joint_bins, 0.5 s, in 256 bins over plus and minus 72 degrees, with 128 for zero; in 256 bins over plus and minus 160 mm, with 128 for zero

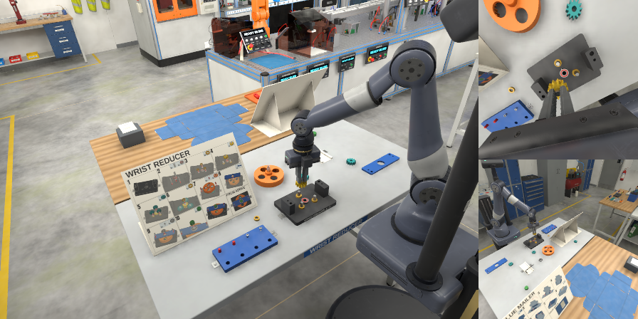R joints -32 24 98 0 57 47, 389 209 135, 0 0 -100, -26 -97 0, 11. Torso joints 526. Base. Camera -291 805 834, 74 -38 -56, -51 -86 -8

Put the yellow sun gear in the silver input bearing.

132 134 135 128 115 124 0 128 128 128 128
